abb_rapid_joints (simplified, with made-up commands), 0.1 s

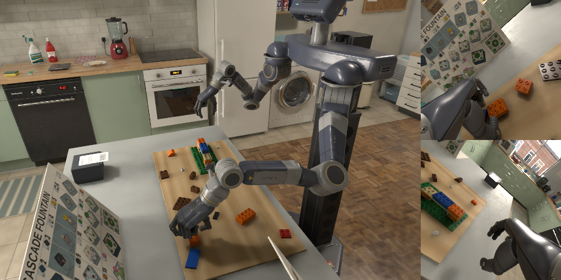R joints 78 45 -61 126 47 -100 15, 401 -299 134, -2 0 -100, 100 3 -2, 50, tips 15 14 124, 24 79 125, 6 79 125, -10 40 66, -22 39 59. L joints 46 59 -60 64 46 -62 4, 648 344 37, 0 0 -100, -100 3 0, 30, tips 15 -16 107, 16 -79 108, 6 -43 74, -10 -40 66, -21 -39 60. Torso joints 566. Base. Camera 767 972 699, -25 -84 -47, -95 30 -3
T_ROB_R: MoveAbsJ [78.1,44.7,-60.6,126.5,46.6,-100.0,14.9], v10, fine, tool0;
T_ROB_R: g_MoveTo 49.7;
T_ROB_R: Set_thumb [15.0,14.5,124.5];
T_ROB_R: Set_index [23.8,79.3,125.4];
T_ROB_R: Set_middle [6.4,79.0,125.2];
T_ROB_R: Set_ring [-10.0,40.2,65.7];
T_ROB_R: Set_little [-21.5,39.3,59.2];
T_ROB_L: MoveAbsJ [46.4,59.2,-59.8,63.9,45.9,-62.4,4.3], v10, fine, tool0;
T_ROB_L: g_MoveTo 30.3;
T_ROB_L: Set_thumb [15.4,-15.7,107.2];
T_ROB_L: Set_index [15.8,-78.7,107.8];
T_ROB_L: Set_middle [6.4,-43.5,74.2];
T_ROB_L: Set_ring [-9.9,-40.5,66.0];
T_ROB_L: Set_little [-21.5,-38.6,59.9];
Set_torso [565.8];
Set_base [0.0,0.0,0.0];

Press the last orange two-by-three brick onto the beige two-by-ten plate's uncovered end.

T_ROB_R: g_MoveTo 50.2;
T_ROB_R: Set_thumb [15.1,14.3,123.9];
T_ROB_R: Set_index [23.7,78.6,125.9];
T_ROB_R: Set_middle [6.3,78.6,125.3];
T_ROB_R: Set_ring [-10.1,40.4,65.6];
T_ROB_R: Set_little [-21.4,39.5,59.2];
T_ROB_L: Set_thumb [15.4,-15.9,107.1];
T_ROB_L: Set_middle [6.4,-43.6,73.6];
T_ROB_L: Set_ring [-10.0,-40.5,66.1];
T_ROB_L: Set_little [-21.0,-39.1,59.6];
Set_base [0.0,0.1,0.0];
